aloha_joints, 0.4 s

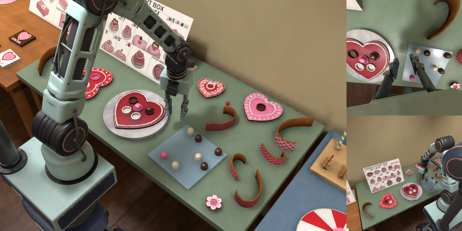R joints -2 25 -11 121 9 36 -35, 434 -51 100, 0 1 -100, 34 -94 -1, 38. Torso joints 418. Base. Camera -253 -627 1074, 51 44 -74, 65 -76 -1
[-0.038, 0.432, -0.194, 2.104, 0.149, 0.622, -0.613, 0.28, 0.418, 0.000, 0.000, 0.000]

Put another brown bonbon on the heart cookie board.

[0.238, 0.534, -0.083, 2.027, 0.074, 0.584, -1.155, 0.28, 0.418, 0.000, 0.000, 0.000]
